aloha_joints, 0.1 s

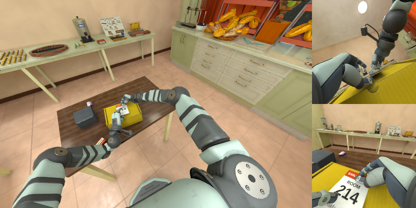R joints 93 10 33 54 -14 -5 2, 694 -12 104, 4 71 -70, 100 0 5, 0, tips 17 29 104, 15 44 103, 6 37 60, -8 34 53. L joints 75 11 35 77 -77 51 -89, 604 0 119, 76 -46 -46, -55 -7 -83, 20, tips 10 -17 103, 13 -62 105, 5 -37 61, -8 -34 55. Torso joints 734. Base. Head -24 49. Camera 125 -32 685, 60 -27 -75, -41 -91 0
[1.310, 0.190, 0.604, 1.351, -1.343, 0.898, -1.546, 0.24, 0.010, -0.017, 0.103, 0.013, -0.062, 0.105, 0.005, -0.037, 0.061, -0.008, -0.034, 0.055, 1.619, 0.168, 0.582, 0.938, -0.251, -0.084, 0.030, 0.00, 0.017, 0.029, 0.104, 0.015, 0.044, 0.103, 0.006, 0.037, 0.060, -0.008, 0.034, 0.053, 0.734, 0.000, 0.000, 0.000, -0.423, 0.849]

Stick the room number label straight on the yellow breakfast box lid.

[1.310, 0.190, 0.605, 1.343, -1.330, 0.897, -1.532, 0.32, 0.014, -0.010, 0.103, 0.013, -0.060, 0.105, 0.005, -0.036, 0.062, -0.008, -0.034, 0.055, 1.612, 0.164, 0.584, 0.925, -0.250, -0.091, 0.032, 0.05, 0.013, 0.027, 0.104, 0.013, 0.050, 0.105, 0.006, 0.037, 0.060, -0.008, 0.034, 0.053, 0.734, 0.000, 0.000, 0.000, -0.423, 0.848]
